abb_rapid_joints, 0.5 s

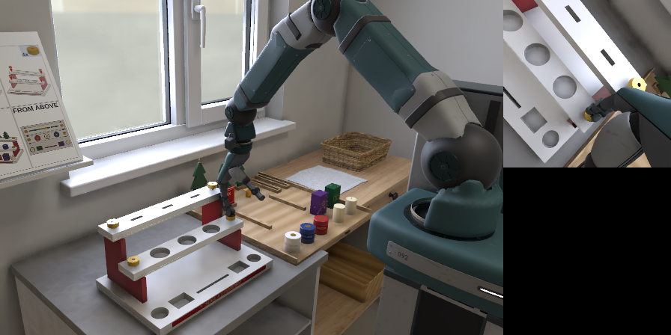R joints 96 45 94 40 -14, 18 -495 962, -9 57 -82, 11 -81 -58, 96, tips 15 -12 123, 24 105 124, 7 103 126. Torso joints 740. Base. Camera 763 197 1439, -70 -63 -35, -68 73 3
MoveAbsJ [95.6,44.8,93.8,39.8,-13.9], vmax, fine, tool0;
g_MoveTo 96.0;
Set_thumb [14.8,-11.9,123.0];
Set_index [24.0,105.5,124.4];
Set_middle [7.4,102.9,126.0];
Set_torso [739.8];
Set_base [0.0,0.0,0.0];

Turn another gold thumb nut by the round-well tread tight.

MoveAbsJ [94.1,44.7,95.6,39.7,52.5], vmax, fine, tool0;
Set_thumb [14.8,-12.2,123.5];
Set_index [24.0,110.8,122.6];
Set_middle [4.7,115.2,124.0];
